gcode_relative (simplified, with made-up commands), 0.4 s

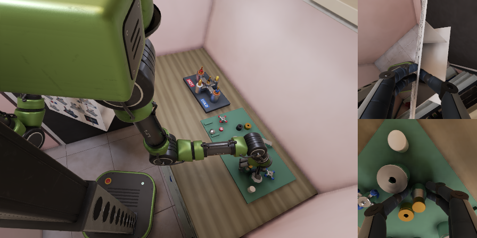R 106 -708 881, 0 0 -100, 21 98 0, 35, tips 0 -27 146, 12 25 147, -12 26 146. L 406 223 1072, -4 29 -96, 94 -32 -13, 0, tips 0 7 144, 12 -6 146, -12 -7 146. Base. Camera -175 -321 1671, 56 -4 -82, 5 -100 8

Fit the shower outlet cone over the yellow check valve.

T1 G91 G1 X0.0 Y0.0 Z0.0 A0.0 B0.0 C0.0 S20.7
T1 M100 (thumb) 0.0 5.6 0.0
T1 M100 (index) 0.0 -5.1 0.0
T1 M100 (middle) 0.0 -3.9 0.0
